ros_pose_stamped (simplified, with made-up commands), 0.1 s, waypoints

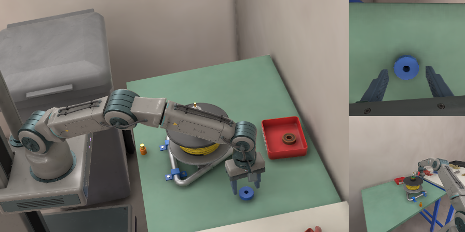R 705 -219 45, 0 0 -100, -98 -21 0, 62. Camera 591 -1305 1379, -5 73 -68, 99 -5 -12
pose: {position: {x: 0.7050, y: -0.2190, z: 0.0451}, orientation: {x: 0.776, y: -0.630, z: -0.002, w: 0.000}}
gripper: {position: 0.0620}

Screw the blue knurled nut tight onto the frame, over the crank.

pose: {position: {x: 0.7051, y: -0.2193, z: 0.0198}, orientation: {x: 0.776, y: -0.631, z: -0.002, w: 0.000}}
